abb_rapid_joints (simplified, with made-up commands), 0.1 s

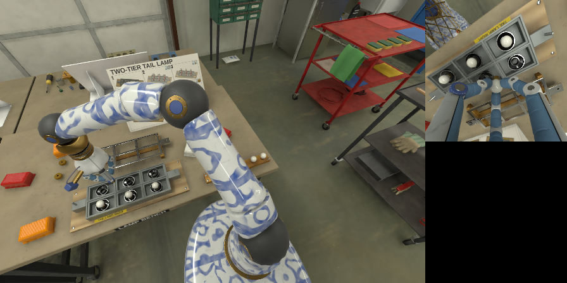R joints -19 46 52 83 -37 70 41, 386 411 972, -1 -1 -100, 81 58 -1, 17, tips 0 -16 146, 14 8 146, -15 8 145. Torso joints 530. Base. Camera 12 132 1547, 59 -16 -79, -26 -97 0
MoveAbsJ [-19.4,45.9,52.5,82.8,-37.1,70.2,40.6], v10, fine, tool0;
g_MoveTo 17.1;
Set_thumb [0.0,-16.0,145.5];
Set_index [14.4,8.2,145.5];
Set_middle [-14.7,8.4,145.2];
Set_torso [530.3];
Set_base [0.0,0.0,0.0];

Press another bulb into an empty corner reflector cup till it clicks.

MoveAbsJ [-26.3,51.0,49.8,74.9,-39.0,71.2,41.6], v400, fine, tool0;
g_MoveTo 2.3;
Set_thumb [0.0,-2.3,138.7];
Set_index [-4.3,-2.6,133.8];
Set_middle [4.2,-0.9,134.2];
Set_base [-0.1,-0.1,0.0];
